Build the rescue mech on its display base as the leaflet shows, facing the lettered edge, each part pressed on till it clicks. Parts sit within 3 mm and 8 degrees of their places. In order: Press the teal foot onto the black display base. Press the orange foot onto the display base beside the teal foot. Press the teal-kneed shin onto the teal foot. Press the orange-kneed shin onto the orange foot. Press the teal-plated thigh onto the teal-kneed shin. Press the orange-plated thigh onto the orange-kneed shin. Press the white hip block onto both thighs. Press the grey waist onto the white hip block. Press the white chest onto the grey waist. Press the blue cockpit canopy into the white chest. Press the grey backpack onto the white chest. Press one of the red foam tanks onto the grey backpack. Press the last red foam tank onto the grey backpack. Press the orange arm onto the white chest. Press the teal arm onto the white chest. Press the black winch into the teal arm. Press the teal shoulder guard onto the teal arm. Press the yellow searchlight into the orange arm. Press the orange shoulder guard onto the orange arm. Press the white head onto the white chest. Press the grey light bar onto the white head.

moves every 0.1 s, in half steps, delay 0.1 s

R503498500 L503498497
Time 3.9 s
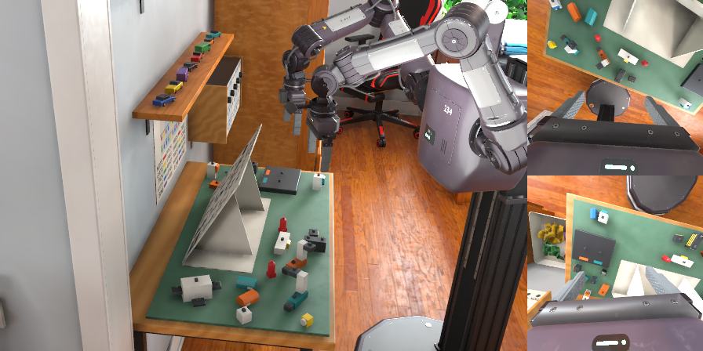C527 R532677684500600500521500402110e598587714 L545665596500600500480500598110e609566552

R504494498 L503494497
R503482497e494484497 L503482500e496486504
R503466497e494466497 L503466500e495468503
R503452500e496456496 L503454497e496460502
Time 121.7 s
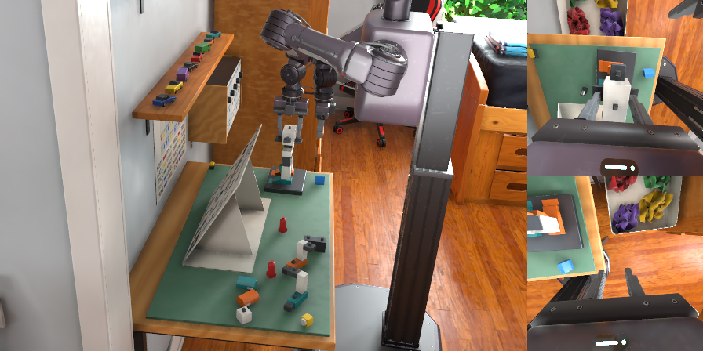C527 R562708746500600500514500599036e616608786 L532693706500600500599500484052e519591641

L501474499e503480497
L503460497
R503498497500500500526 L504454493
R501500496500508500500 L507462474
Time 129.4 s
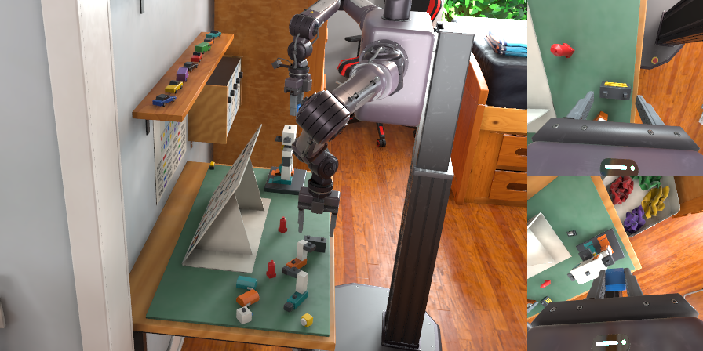C527 R535677720500600500544500590031e575588780 L549725603500600500598500482076e539613540

R443506446500464500500
R459540453500470500500
R477560469499478501500
R491566484499486501500
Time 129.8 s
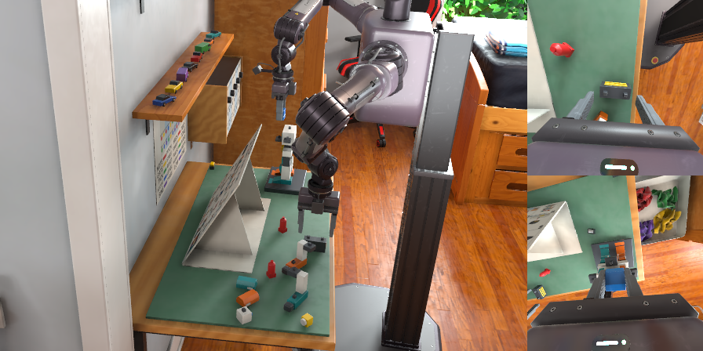C527 R523681709501600501519499598031e559582768 L549725603500600500598500482076e539613540

R500554494
R503534500
R501514501
hold
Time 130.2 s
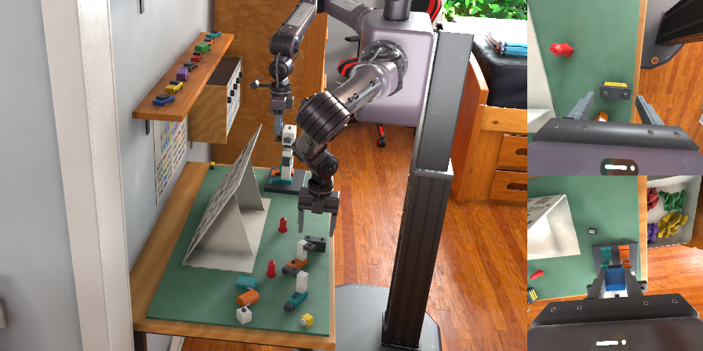C527 R522691708500600500515500599031e553588766 L549725603500600500598500482076e539613540

hold
R506500500 L501504501e501508501
R508504500 L501512501e503514500
R507506501 L503524500e500518503
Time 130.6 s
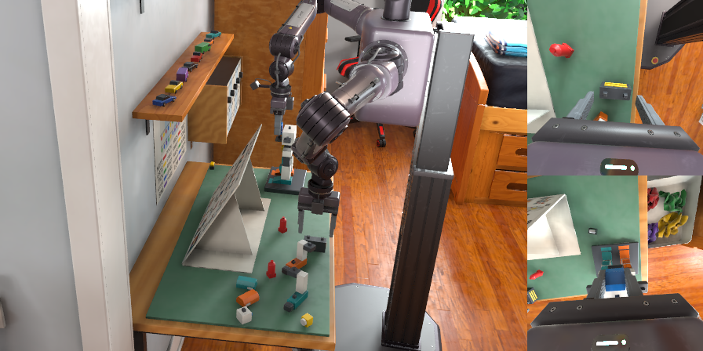C527 R523691708500600500515500599031e553588765 L549725603500600500598500482076e540614540

R506508503 L501534499e499522504
R503512503 L501534501e500524503
R501516501 L501530501500500500495e503524503
R503518500 L501522501e506520500
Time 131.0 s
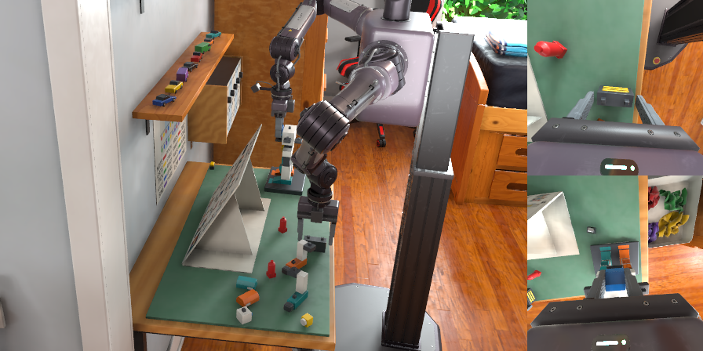C527 R523694708500600500515500599031e553590766 L549733603500600500598500482076e540618540

R503520500 L503512500
R501518501 L503504500
R504522501 L500502500500500500495
L499500501
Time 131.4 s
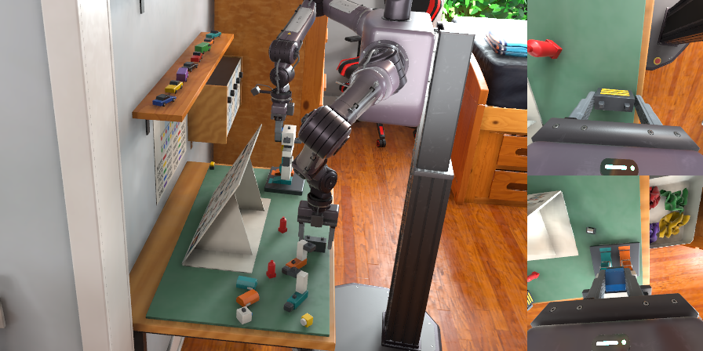C527 R523696708500600500515500599032e552591765 L549735603500600500598500482071e541621540

R504516501499500499505 L499498501500500500495
R504508501 L501498501
R504498501 L501498501500500500495
R504496501
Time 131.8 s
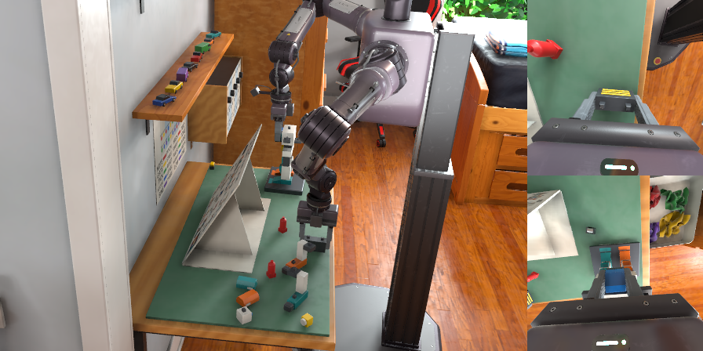C527 R523697708500600500515500599032e552592765 L549735603500600500598500482063e541621541

R504496501500500500500 L501498501500500500495
hold
hold
hold
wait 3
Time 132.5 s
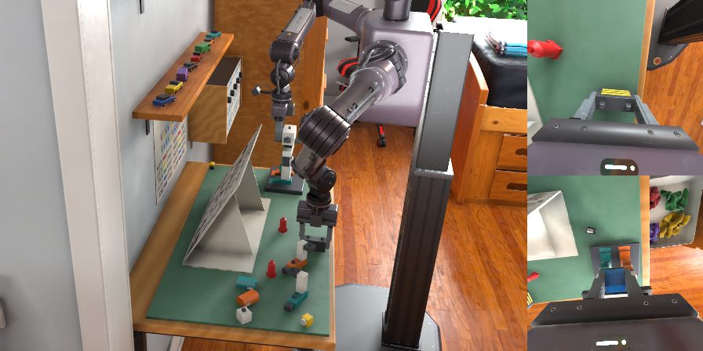C527 R523696708499600500515500599031e552591766 L549735603500600500598500482063e541621540

L503500503
hold
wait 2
R503496500500500500512
L501496499
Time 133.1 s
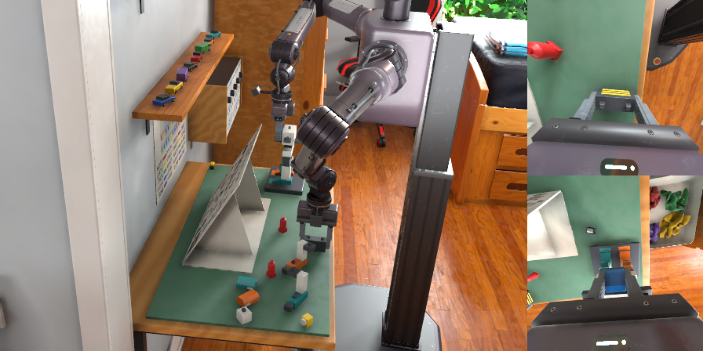C527 R523696708499600500515500599031e552591766 L549735604501600500598499482063e540622541

L503486500
L503474503e515496489
L501460511500508500500
R501498501 L498450523500518500500
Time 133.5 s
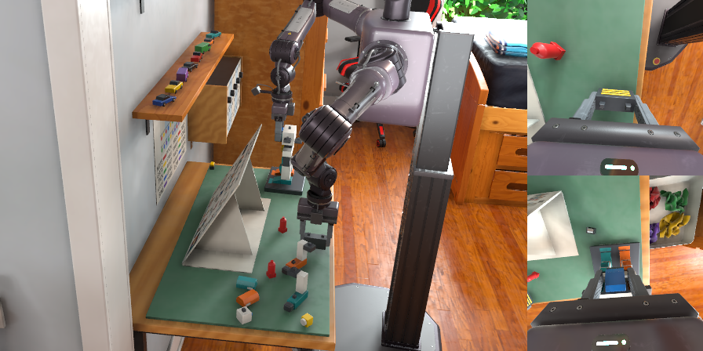C527 R523696708499600500515500599043e553591766 L549732604500600500598500482063e542621539

L496446550499530501500
R501498501 L495446574499540501500
R501488501 L496448591500546500500e399518600
R501474501 L498452598500546500500e393504622
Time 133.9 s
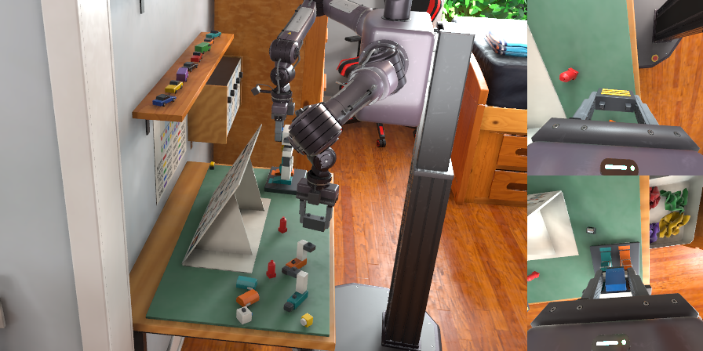C527 R523696708500600500515500599043e552591765 L548721614500600500592500461063e534622546

R503460503 L501454598500546500500e404486640
R503452508 L502454599500546500500e417460649
R496456529 L502452599500544500500e434434654
R487464556 L505448599500544500500e457418644
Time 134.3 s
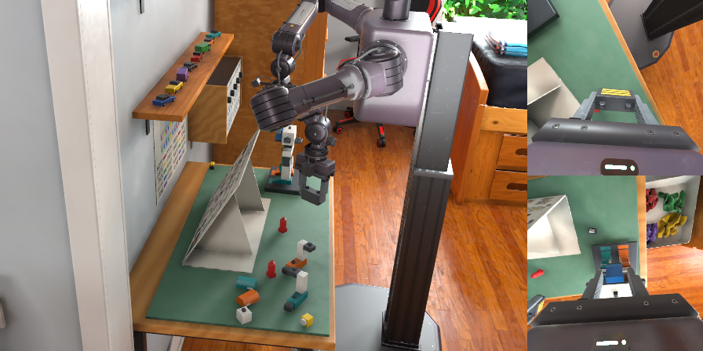C527 R523688708499600500515500599043e555587767 L547711636500600501573500431063e512619575

R479476589 L508446599500542500500e479412634
R475488612 L508444599500540500500e498426616
R477504619 L505444599500540500500e509436597
R478514612 L502444599501538499500e519430584
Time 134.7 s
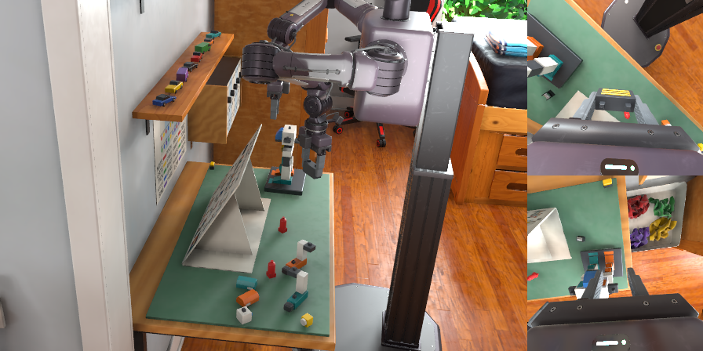C527 R518683727500600500515500599043e567586775 L548699658500600500547500412063e506601606

R482514594 L497446599501536499500e524442575
R487506574 L490448601500536500500e525462568
R490500550 L484452601501536501500e528472565
R496500529 L481460602503534500500e532476563
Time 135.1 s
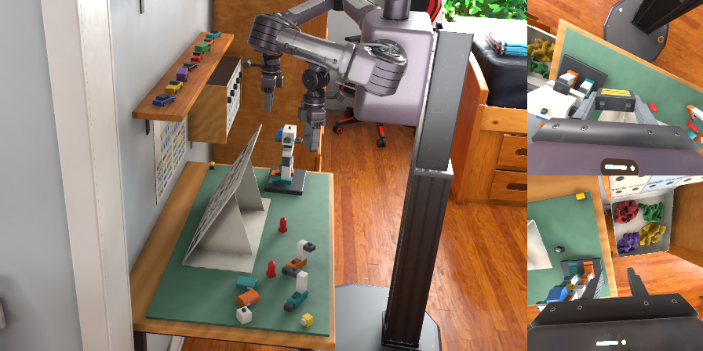C527 R514685747500600500515501599043e575588780 L547689677500600499523499403063e511589624

R498498511 L479478592501532499500
R500498500 L480494579501530501500
L486514552501526501500
L492530527501520501500e508524526
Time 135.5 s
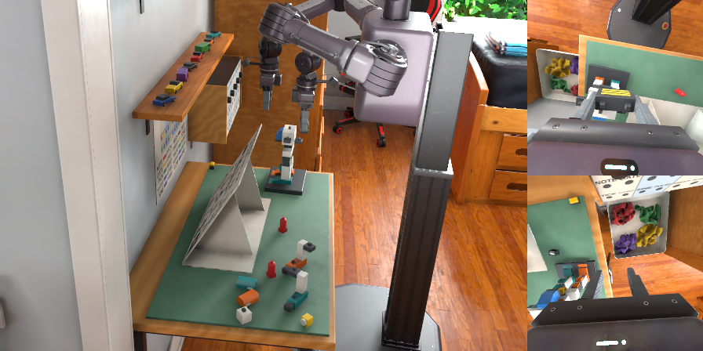C527 R513686753500600500515500599043e576589780 L542682701500600499495499400063e518585637

L496532510503512500500
L500524500
L503512497
hold
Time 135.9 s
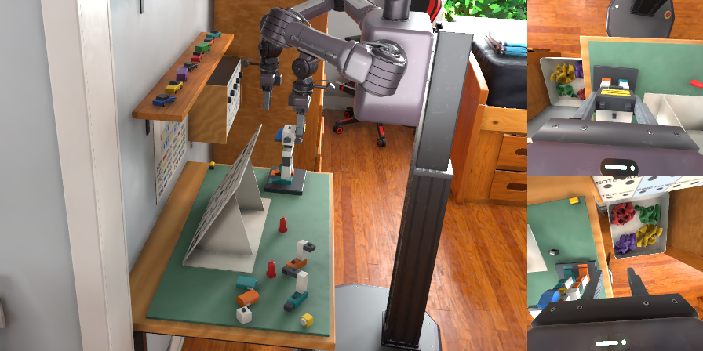C527 R513686753500600500515500599043e576589780 L541688705500600500484500401063e519589641

hold
hold
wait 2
R501498496 L501498496
L500498494
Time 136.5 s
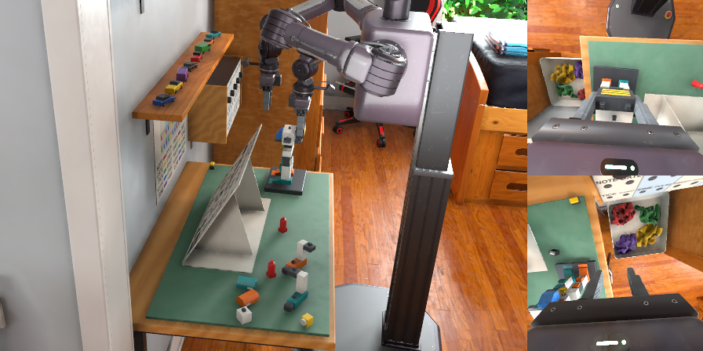C527 R513686753500600500515500599043e576589780 L541689705500600500485500401063e519589641

R501498496
hold
hold
hold
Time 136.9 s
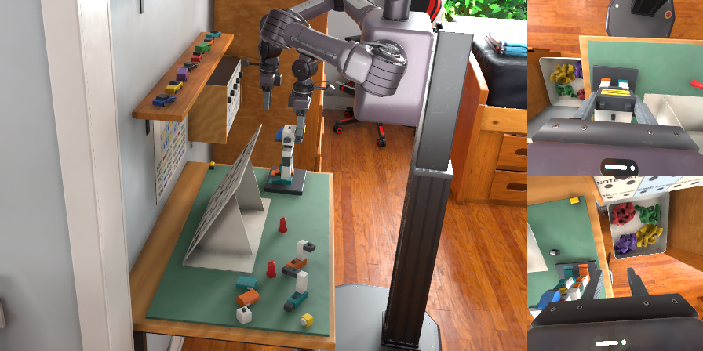C527 R513686752500600500515500599043e576589780 L541689705500600500485500401063e519589640

L500500497500502500504
L499502499
L499506499
L500508497
L500512497
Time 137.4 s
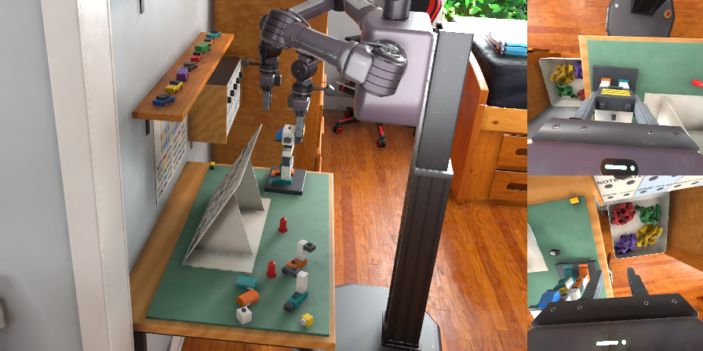C527 R513686752500600500515500599043e576589780 L540690705500600500484500401063e519590641

L501516499
L501518499
L501520499
L501518499
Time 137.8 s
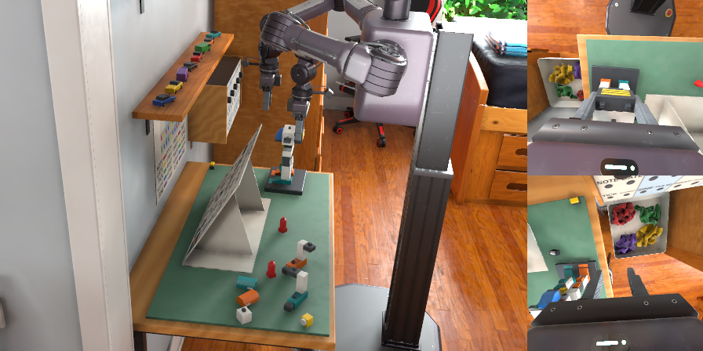C527 R513686752500600500515500599043e576589780 L540693705500600500484500401063e519592641

L500522497
L500522497
L499518499
L499508499
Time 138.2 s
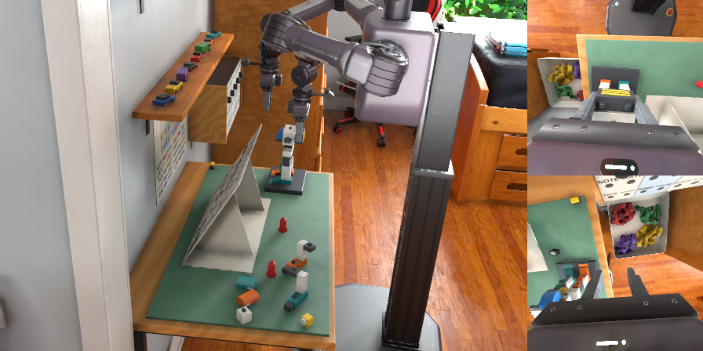C527 R513686752499600500515500599043e576589780 L541694705500600500484500401063e519593642

L499498499
L500498497
L500498497500500503500
hold
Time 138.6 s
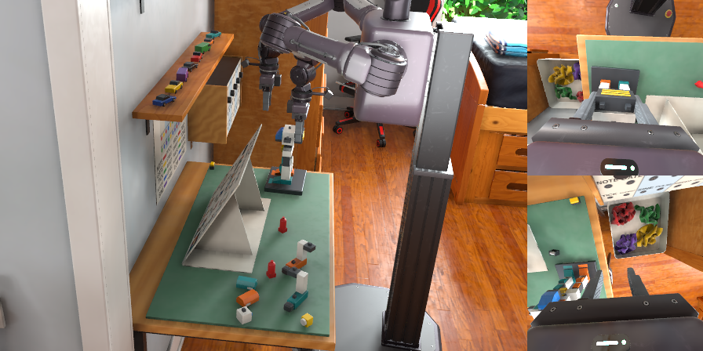C527 R513686752500600500515500599043e576589780 L540694705501600500484500401063e518593642

hold
L500496497501500501513
hold
L500496497500500503500
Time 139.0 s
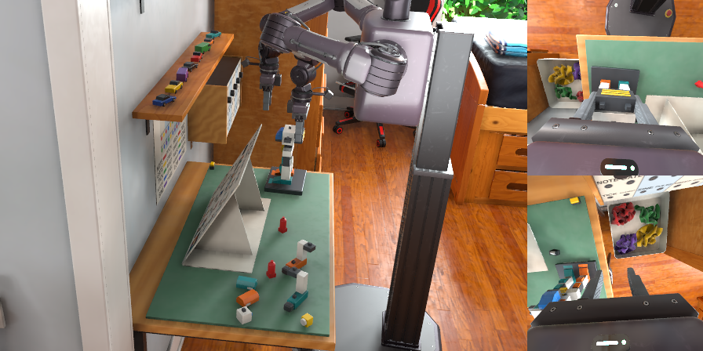C527 R513686752499600500515500599043e576589780 L540694705501600500484500401063e518593641

hold
hold
hold
hold
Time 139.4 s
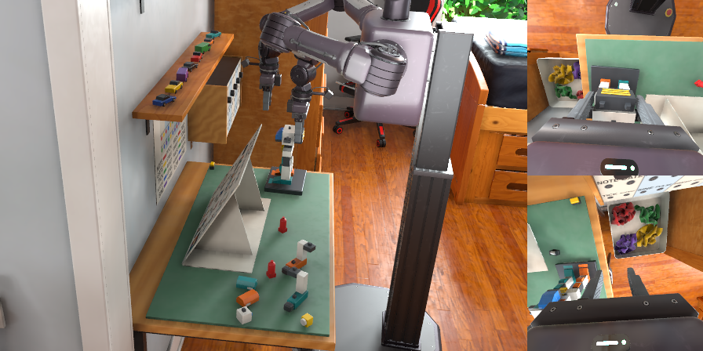C527 R513686752499600500515500599043e576589780 L540693705500600500484500401076e519592642

L501498499
L501490499
L503478497
L503460497
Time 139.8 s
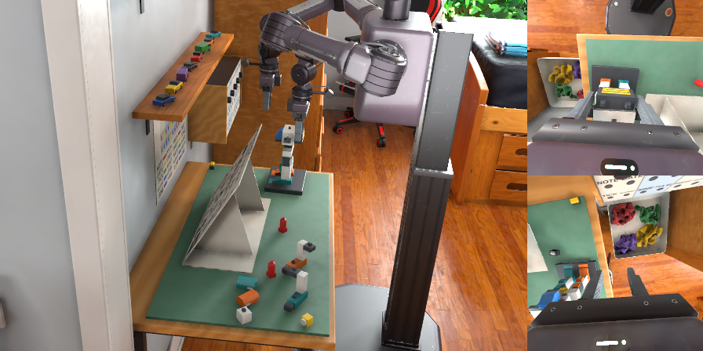C527 R513686752500600500515500599043e576589780 L540692705500600500484500401076e519592642

L505448494
L516448479
L532454464
L547462448e493472472
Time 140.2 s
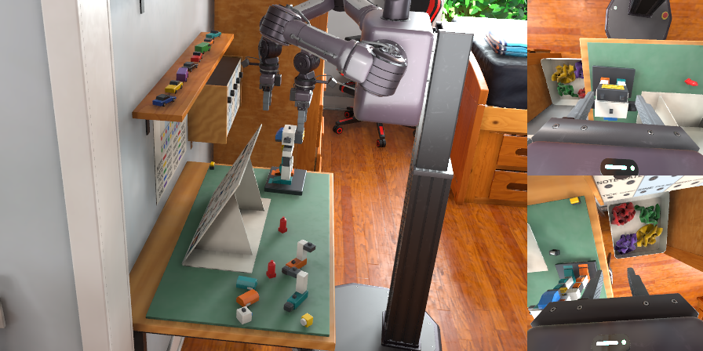C527 R513686752500600500515500599043e576589780 L542682702500600500484500401076e518587638

L558472436e500458473
L556484440e502468480
L545492449
L531496466
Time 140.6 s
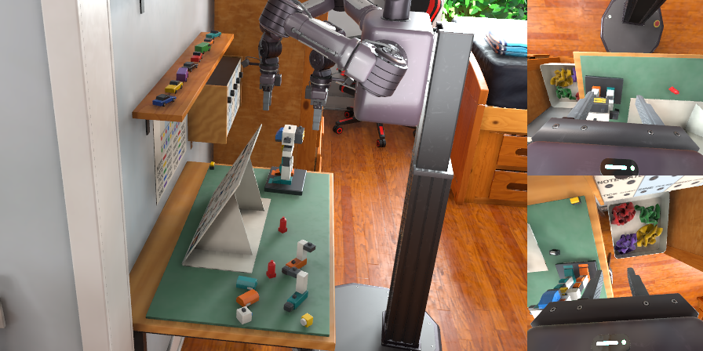C527 R513686752500600500515500599043e576589780 L554677690500600500484500401076e518579633

L516498479
L508500488
hold
hold
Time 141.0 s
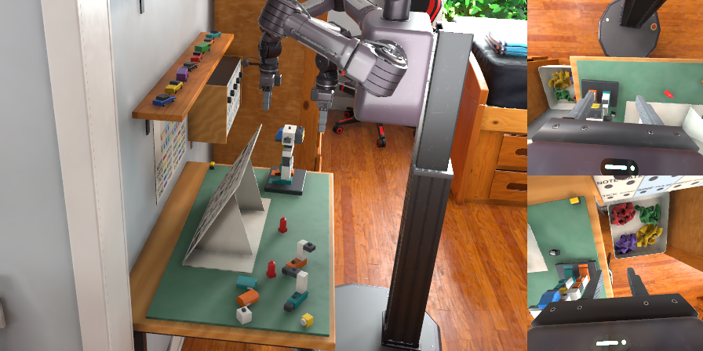C527 R513686752500600500515500599043e576589780 L557676687500600500484500401076e517579631

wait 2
L500498497
L492494490500496500500
L479488481499488501500
L464480471499480501500e491482459
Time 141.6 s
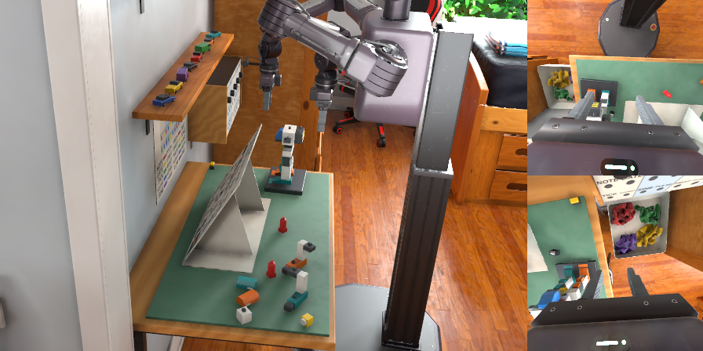C527 R513686752499600500515500599043e576589780 L555675685500600500486500401076e516579630

L452472457499474501500e490474442
L446464446499470501500e490472427
L446460438499464501500e494472417
L447458431499460501500e499474408
